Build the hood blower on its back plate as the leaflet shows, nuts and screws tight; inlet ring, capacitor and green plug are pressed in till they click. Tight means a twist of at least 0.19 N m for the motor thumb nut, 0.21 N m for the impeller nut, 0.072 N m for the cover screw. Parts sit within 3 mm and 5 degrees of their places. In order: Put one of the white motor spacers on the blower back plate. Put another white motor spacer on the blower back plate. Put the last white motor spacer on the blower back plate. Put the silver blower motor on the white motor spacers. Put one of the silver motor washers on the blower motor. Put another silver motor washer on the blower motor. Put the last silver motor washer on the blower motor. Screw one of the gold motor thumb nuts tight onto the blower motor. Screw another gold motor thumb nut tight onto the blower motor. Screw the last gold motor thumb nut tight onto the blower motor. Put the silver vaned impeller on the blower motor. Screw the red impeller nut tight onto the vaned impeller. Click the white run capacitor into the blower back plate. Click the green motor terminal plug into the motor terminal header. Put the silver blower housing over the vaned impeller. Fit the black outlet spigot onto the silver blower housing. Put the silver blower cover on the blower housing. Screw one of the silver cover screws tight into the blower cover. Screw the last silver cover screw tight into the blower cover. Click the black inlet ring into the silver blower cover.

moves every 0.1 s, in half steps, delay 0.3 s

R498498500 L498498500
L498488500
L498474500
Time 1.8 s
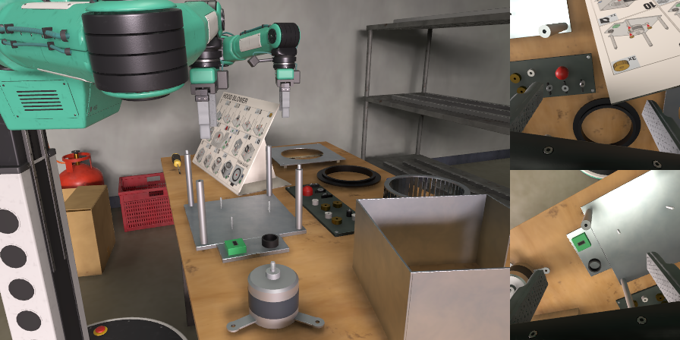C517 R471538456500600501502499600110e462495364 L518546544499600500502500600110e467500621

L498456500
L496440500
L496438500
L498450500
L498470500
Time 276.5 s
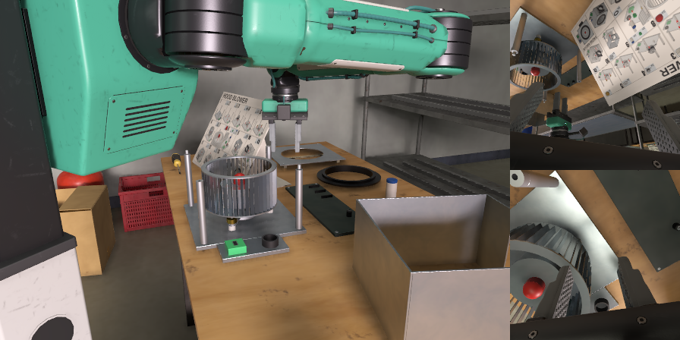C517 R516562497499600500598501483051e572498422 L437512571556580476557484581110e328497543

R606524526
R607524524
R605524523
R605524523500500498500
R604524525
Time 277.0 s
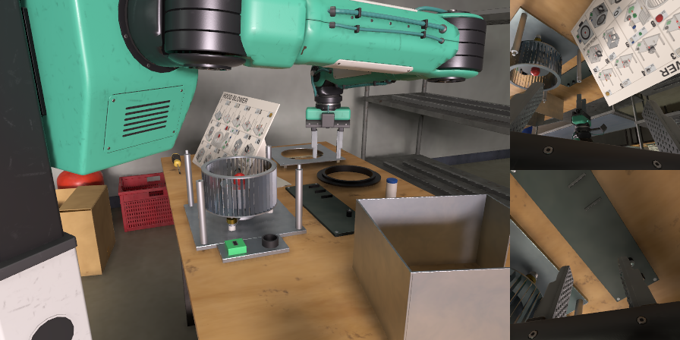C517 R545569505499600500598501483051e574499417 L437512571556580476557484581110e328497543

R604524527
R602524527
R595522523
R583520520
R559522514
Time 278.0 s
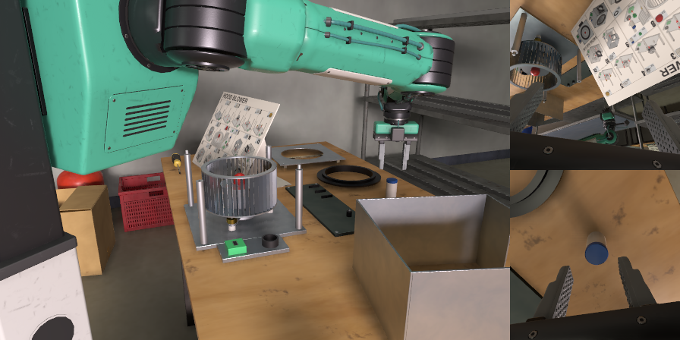C517 R592583517500600500598500483051e568506429 L437512571556580476557484581110e328497543

hold
hold
R498498498
hold
R498498498
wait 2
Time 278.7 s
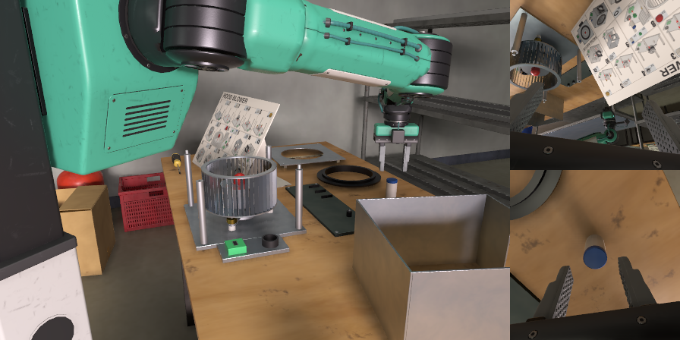C517 R592584517500600500598500483051e567506429 L437512571556580476557484581110e328497543

hold
R500512498
R500528498
R500542498
R500544498500500500500
R500540496
R500528496
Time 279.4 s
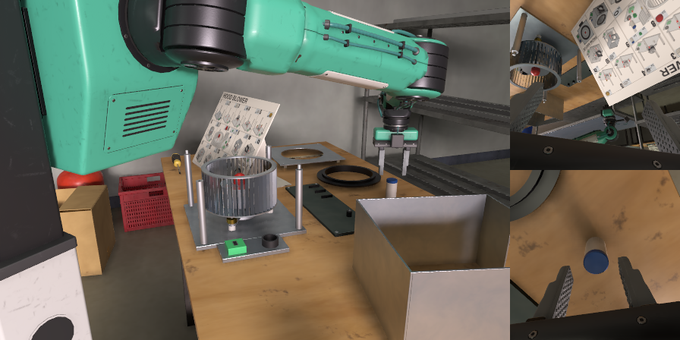C517 R592588517500600500598500483051e567508430 L437512571556580476557484581110e328497543

R500514498
hold
hold
hold
R500498496500500500460
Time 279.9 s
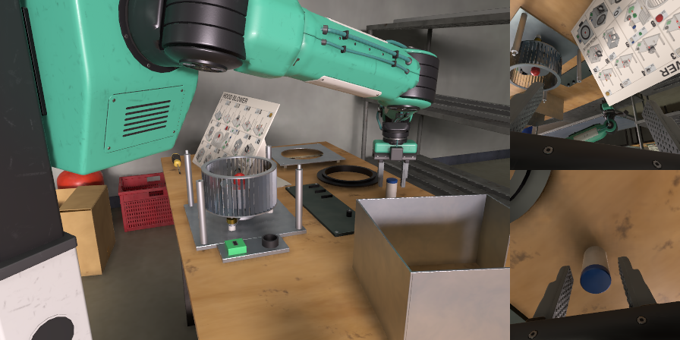C517 R592596518500600500598500483051e564512432 L437512571556580476557484581110e328497543

R500498496500500500460
R498498496500500500460
R498498498500500500490
R498498498500500500490
R500498498500500500490
hold
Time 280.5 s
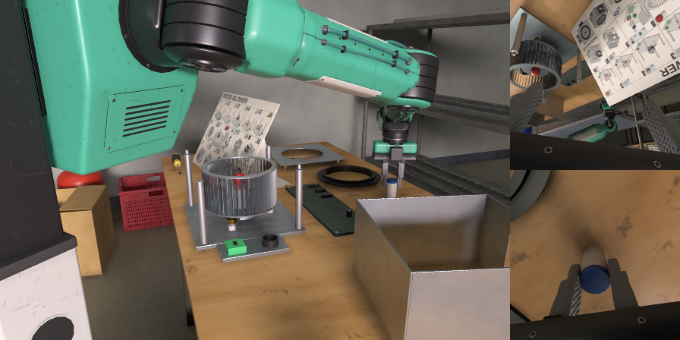C517 R592596517500600499598500483029e564512432 L437512571556580476557484581110e328497543

hold
R498498496
hold
hold
hold
hold
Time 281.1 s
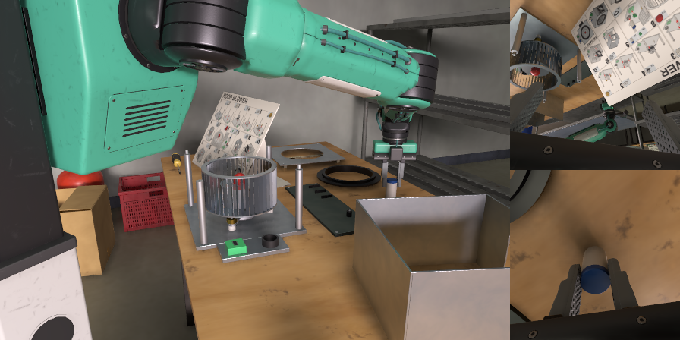C517 R592596517500600499598500483029e564512433 L437512571556580476557484581110e328497543

R500482498
R500464494
R500444478
R495438458
R493446425
R485462403
R469470396
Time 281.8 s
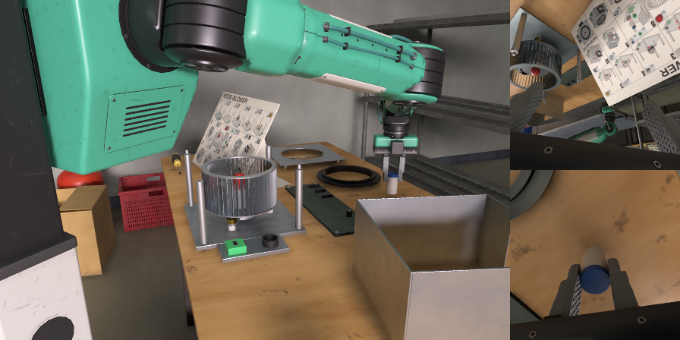C517 R592590516500600499598499483029e567509429 L437512571556580476557484581110e328497543

R451472400e529474404
R436474409
R426476419
R415480426
R409480431
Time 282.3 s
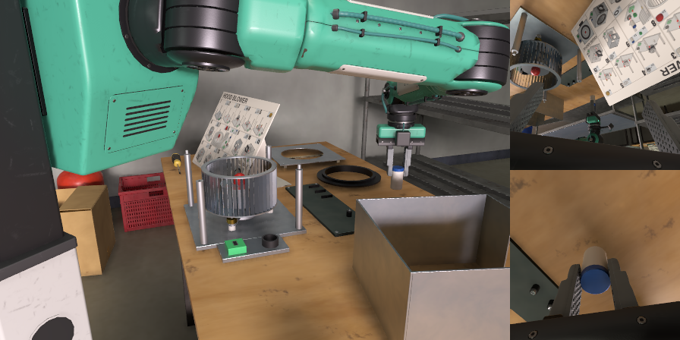C517 R586579494501600500598499483029e578501403 L437512571556580476557484581110e328497543

R404482437
R402482443
R399484447
R399484451e501494484
R397486455
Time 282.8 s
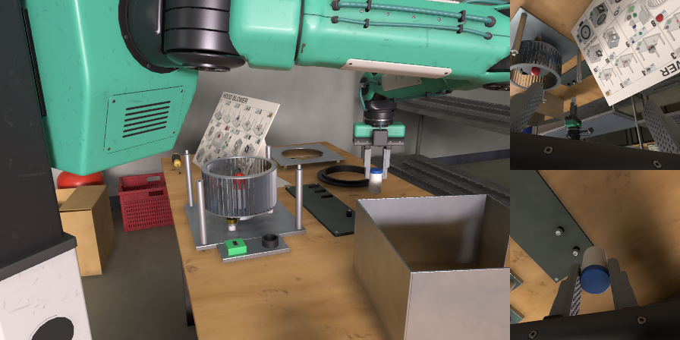C517 R564574475501600500598499483029e580498384 L437512571556580476557484581110e328497543

R395486456
R393488458
R392486462
R392486464e499508542
R394488464500500500500
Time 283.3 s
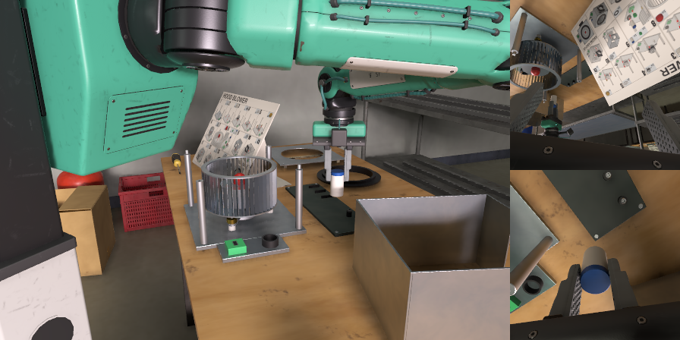C517 R537570462500600500598500483029e580498380 L437512571556580476557484581110e328497543

R396498465
R402512465
R434542475
R467566488e488542523
R490564493
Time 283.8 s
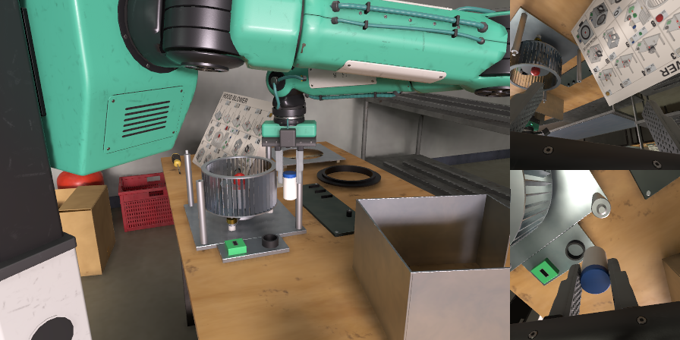C517 R507568452500600500598500482029e578504395 L437512571556580476557484581110e329497543

R498546496
R500524496
hold
hold
hold
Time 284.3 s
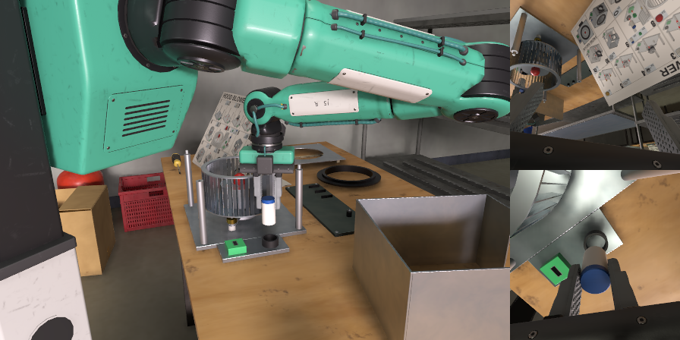C517 R500581449500600499598500482029e576511397 L437512571556580476557484581110e328497543

R502514498
R504530498502500502500
R502534498
R502530498
R500526498
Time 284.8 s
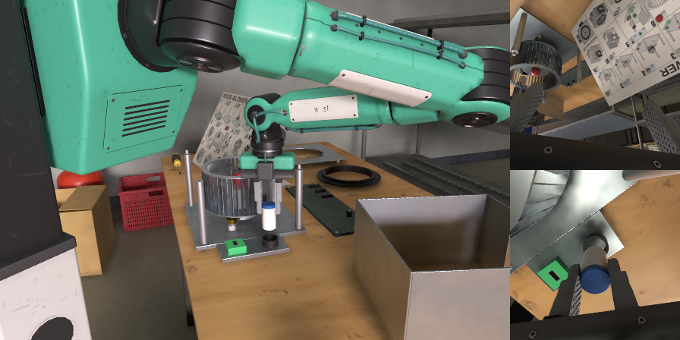C517 R501584449500600500598500482029e576512397 L437512571556580476557484581110e328497543

R500520498
R498512498
hold
hold
R500498498
